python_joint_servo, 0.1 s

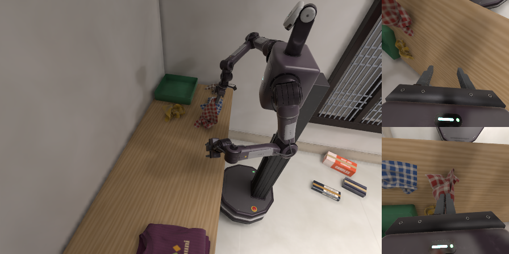R joints 69 68 -98 123 -58 -26 130, 378 -225 241, 19 10 -98, -12 99 8, 3. L joints -20 4 26 112 -77 -44 78, 378 222 195, 41 -41 -82, -23 82 -52, 60. Torso joints 940. Base. Camera 339 985 1145, 13 -70 -70, -98 -21 2
right.servo_j([1.207, 1.180, -1.712, 2.141, -1.010, -0.453, 2.276])
right.gripper.move(0.003)
left.servo_j([-0.356, 0.072, 0.449, 1.958, -1.348, -0.775, 1.363])
left.gripper.move(0.060)
torso.move(0.940)
base.move(0.000, 0.000, 0.000)

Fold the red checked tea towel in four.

right.servo_j([1.274, 1.198, -1.694, 2.206, -1.008, -0.441, 2.234])
right.gripper.move(0.000)
left.servo_j([-0.356, 0.072, 0.450, 1.960, -1.350, -0.775, 1.365])
